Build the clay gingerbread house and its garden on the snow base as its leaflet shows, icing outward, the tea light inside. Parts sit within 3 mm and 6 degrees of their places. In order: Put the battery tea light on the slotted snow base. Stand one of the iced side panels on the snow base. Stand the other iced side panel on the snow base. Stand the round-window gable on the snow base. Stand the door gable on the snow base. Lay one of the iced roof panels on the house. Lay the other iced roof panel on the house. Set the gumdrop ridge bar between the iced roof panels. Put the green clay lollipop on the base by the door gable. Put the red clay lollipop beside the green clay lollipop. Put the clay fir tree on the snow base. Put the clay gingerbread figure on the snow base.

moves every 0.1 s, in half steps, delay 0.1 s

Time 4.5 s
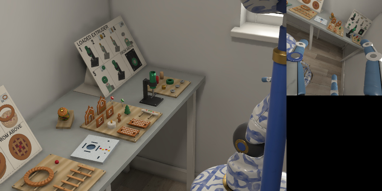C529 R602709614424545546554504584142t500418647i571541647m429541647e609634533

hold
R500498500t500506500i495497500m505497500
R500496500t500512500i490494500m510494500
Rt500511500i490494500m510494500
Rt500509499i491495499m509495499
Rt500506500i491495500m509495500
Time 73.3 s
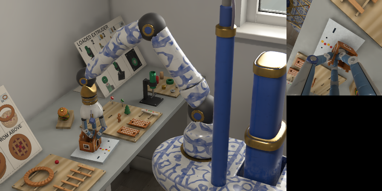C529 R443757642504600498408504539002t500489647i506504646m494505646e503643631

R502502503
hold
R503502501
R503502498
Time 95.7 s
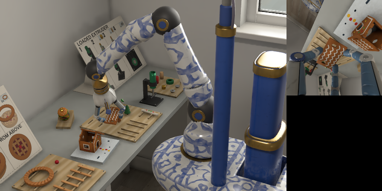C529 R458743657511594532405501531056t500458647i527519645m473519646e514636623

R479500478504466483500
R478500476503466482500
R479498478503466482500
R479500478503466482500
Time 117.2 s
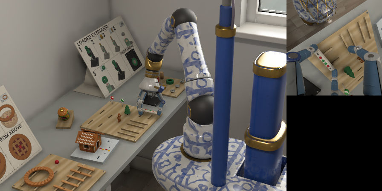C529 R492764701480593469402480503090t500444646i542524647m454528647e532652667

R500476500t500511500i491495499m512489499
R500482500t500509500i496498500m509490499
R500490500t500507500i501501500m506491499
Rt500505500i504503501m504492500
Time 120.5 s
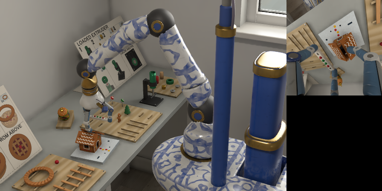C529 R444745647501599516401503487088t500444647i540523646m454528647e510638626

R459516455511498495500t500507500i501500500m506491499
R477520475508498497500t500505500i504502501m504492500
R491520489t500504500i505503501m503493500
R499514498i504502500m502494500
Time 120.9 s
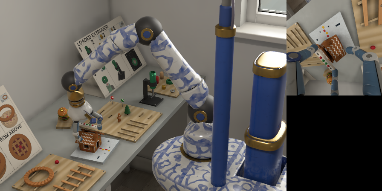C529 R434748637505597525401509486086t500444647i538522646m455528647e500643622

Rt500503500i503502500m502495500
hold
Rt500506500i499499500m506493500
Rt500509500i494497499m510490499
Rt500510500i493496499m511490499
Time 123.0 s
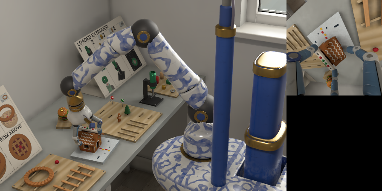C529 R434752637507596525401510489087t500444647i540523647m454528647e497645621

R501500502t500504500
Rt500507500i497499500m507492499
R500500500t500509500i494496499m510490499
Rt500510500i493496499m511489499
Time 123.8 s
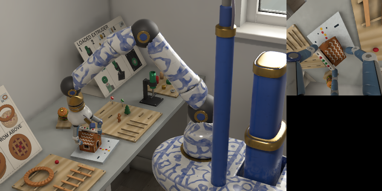C529 R434752637507596525401510489085t500444647i537521647m455528647e496645622

Ri504502500
Rt500503500i503502500m503495500
Rt500505500i501500500m504494500
Rt500507500i496498499m508491499
R500502500t500510500i493496499m510489499
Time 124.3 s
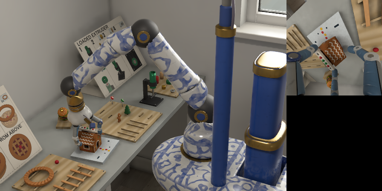C529 R434752637507596525401510489089t500444647i541524647m454528647e496645622

Rt500505500i497499500m505495500
R500502500t500499500i503502501m499500500
Ri506503501m498500500
Rt500498500i506503500m498500500
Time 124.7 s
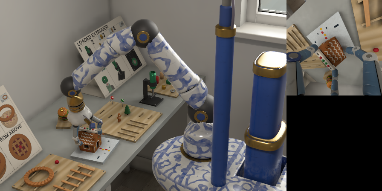C529 R434753637507596525401510489086t500444647i538522647m455529647e496645622

Rt500498500i504502500m498501500
Rt500497500i504502500m497501500
Rt500495500i509505500m494502500
Rt500497500i509505500m496501500
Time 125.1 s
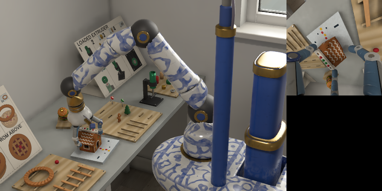C529 R434753637507596525401510489095t500441647i544525647m452530647e496645622

Rt500499500
Rt500501500m499500500
hold
hold
hold
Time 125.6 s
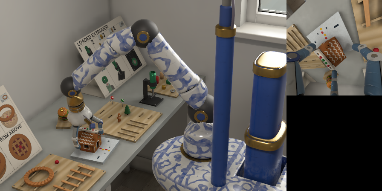C529 R434753637507596525401510489105t500439647i552530647m448531647e496645622

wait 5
R500498500
hold
hold
hold
R501490502
R502478503t500504500i498499500m501499500
R509464518501500502500t500509500i493496500m506496500
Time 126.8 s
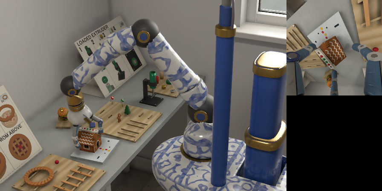C529 R434751637507596525401510489105t500439647i552530647m448531647e497645621

R515456538500502504500t500512500i490494500m509494500
R526458564501502509500t500509500i490494500m510494500
R535468584503502512500t500505500i490494500m510494500
R539474594503502512500t500503500i490494500m510494500
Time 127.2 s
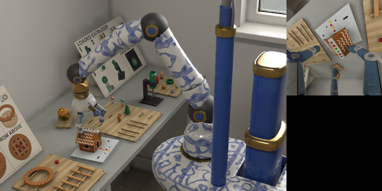C529 R438743647502596526401505490082t500451647i542524647m457525647e504641623

R539476594501502513500t500506500i489494500m510494500
R537476595502502515500t500510500i489494500m511494500
R539476594504502514500t500512500i489494500m511494500
R540478596504502514500t500512500i489494500m511494500
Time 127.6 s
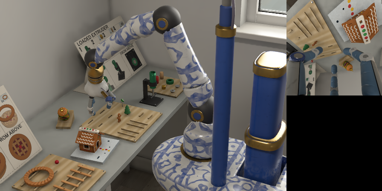C529 R446737668492596528401494491057t500459647i529517647m470518647e515636626

R538478597502502515500t500513500i494496500m510494500
R539476594501502513500t500513500i495497500m505497500
R539476594501502513500t500502499i497498499m503498499
R538476597502502515500t500504498i491495497m508495497
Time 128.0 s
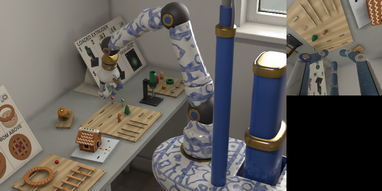C529 R454732689483594530402484492032t500475647i521512647m479512647e522634629

R537478595504502514500t500501499i499499499m501499499
R539478594504502514500t500506499i496498498m504498498
R537478592502500515500t500507498i494497497m506497497
R534480583501500513500t500508498i492495496m509495496
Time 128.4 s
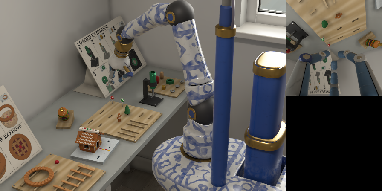C529 R462727710473591532404474493023t500479645i516509645m484509645e527635635

R528484570502502511500i493496497
R518488548503502508500t500495502i506503503m494503503
R511492529t500494503i509505505m491505505
R506496513501500502500
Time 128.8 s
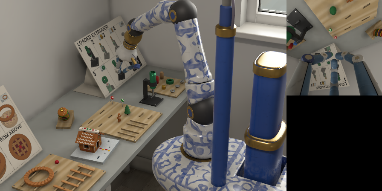C529 R466724722467589533406468493011t500483644i511506643m490506643e530636641

R500500504501500502500
hold
hold
hold
R500506500e505506504
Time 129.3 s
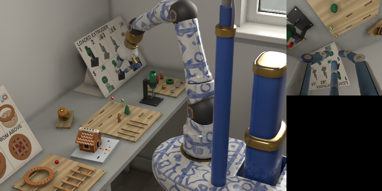C529 R467724724466588533406467493027t500478647i518511647m482510647e530636642

R500518500e505520504
R500534500e503534501
R500544500e500542500
R500554500e498544504
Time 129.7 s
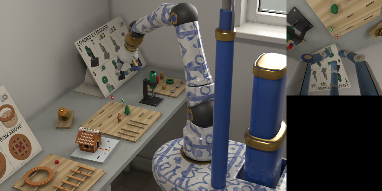C529 R467728724466588533406467493027t500478647i518511647m482510647e531640643

R502550499e499542503
R502542499e500540500
R500538500e500540500
R500540500e500542500
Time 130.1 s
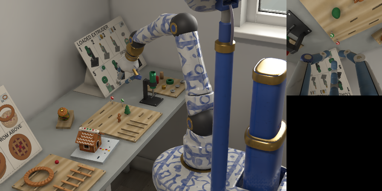C529 R467739724466588533406467493027t500478647i518511647m482510647e531649643

R500540500e500542500
R500540500e500542500
R500540500e500542500
R500540500e500542500
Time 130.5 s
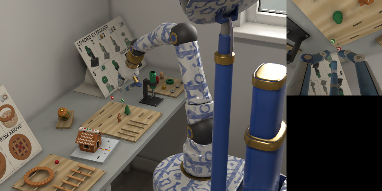C529 R467748724466588533406467493027t500478647i518511647m482510647e531659643

R500540500e500542500
R500534500e501540497
R500522500e501534494
hold
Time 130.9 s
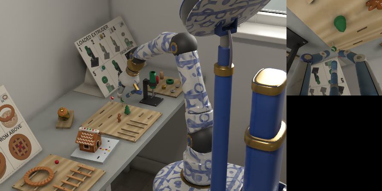C529 R467755724466588533406467493027t500478647i518511647m482510647e531667643

hold
R500500500
hold
hold
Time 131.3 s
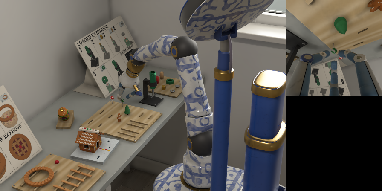C529 R467757724466588533406467493027t500478647i518511647m482510647e531670642

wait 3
R501506497498500501500
R501514497498502501500
R497520499498502501500
R497522502
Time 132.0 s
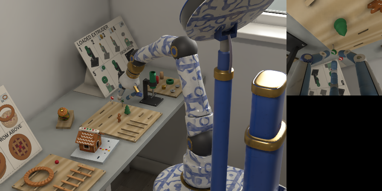C529 R467758724466588533406466494027t500478647i518511647m482510647e531670643

R495520503498500501500
R496514505
R497508502
R498504501
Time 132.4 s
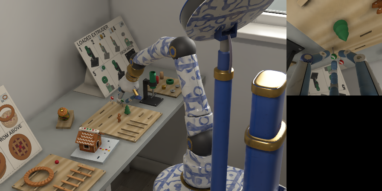C529 R466762724466588532406466495027t500478647i518511647m482510647e530671645

hold
Rt500503500i497498500m503498500
Rt500505500i495497500m505497500
Rt500505500m505497500
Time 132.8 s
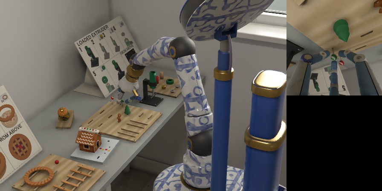C529 R466763725466588532406466495026t500478647i518511647m482510647e530671646

Rt500505500i495497500m505497500
Ri498499500m502499500
Rt500503498i495497497m505497497
Rt500506496i491495494m509495494
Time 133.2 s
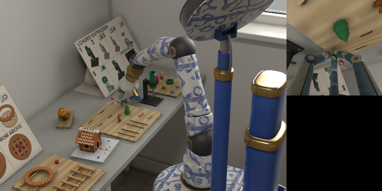C529 R466763725466588532406466495016t500484647i514508648m486508648e530671646

Rt500508496i489494493m512493493
Rm511494494
Ri490495495
hold
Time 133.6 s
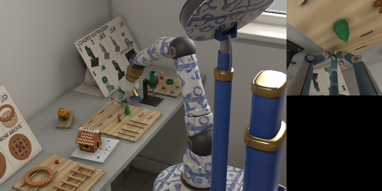C529 R466763725466588532406466495013t500485646i513507646m488507646e530671646

hold
R500488500
R501474497
R500454488
R497438476
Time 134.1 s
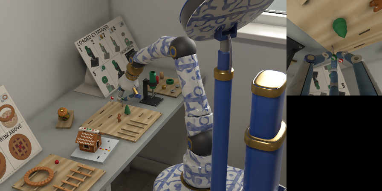C529 R466759724466588532406466495013t500485646i513507646m488507646e530671645

R493442445500498500500
R491458415500496500500
R489478398500494500500
R489492393
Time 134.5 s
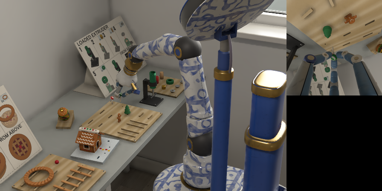C529 R465749713465588532406466493013t500485646i513507646m488507646e533666633

R489500393497496499500
R489500393497494499500
R489500393497494499500
R490500390497494499500
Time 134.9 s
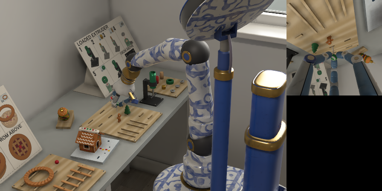C529 R462748687464588531407466489013t500485646i513507646m488507646e538663618

R488500392
R489500393500494500500
R489500393500494500500
R489502393497494499500
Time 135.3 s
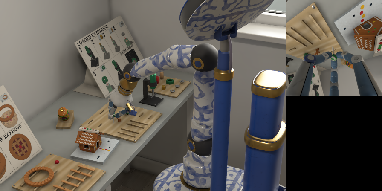C529 R460749667463588530407466486013t500485646i513507646m488507646e545662605

R488514399497494499500
R490530409e508504471
R492542436e494502487
R494548464497498499500e486498504
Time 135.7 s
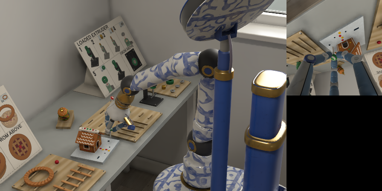C529 R458752645462588528407466483013t500485646i513507646m488507646e549663596

R496540483
R499528491498498501500
R501514497
R500506500
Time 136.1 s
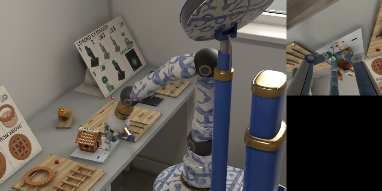C529 R458761640462588527408466483013t500485646i513507646m488507646e546663598

hold
hold
Rt500508496i491494495m510494495
hold
hold
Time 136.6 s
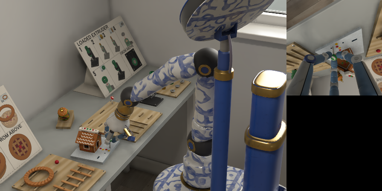C529 R458761640462588527408466483013t500485646i513507646m488507646e546663598

R497500507498500497500
R494500513497500495500
R495500515497500495500
R498498511498500497500
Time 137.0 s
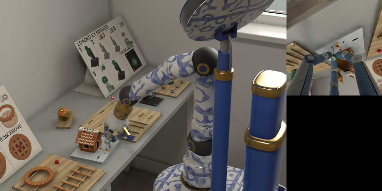C529 R457761641464590526407467483013t500485646i513507646m488507646e545663600

R498498508498500497500
hold
R498500501
R498500501
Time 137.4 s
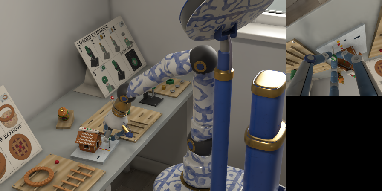C529 R457761643466591524406469484013t500485646i513507646m488507646e543662602

hold
hold
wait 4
R500502500499500503500
hold
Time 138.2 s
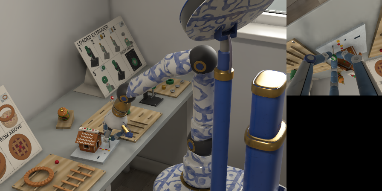C529 R456761643466591524406469484013t500485646i513507646m488507646e543662603

R500502500
R500504500
R500504500
R500504500
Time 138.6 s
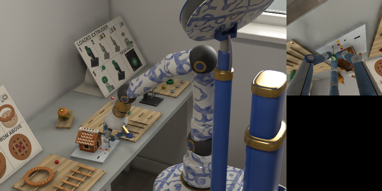C529 R456762643465590524407468484013t500485646i513507646m488507646e543662603

R500506500
hold
hold
hold
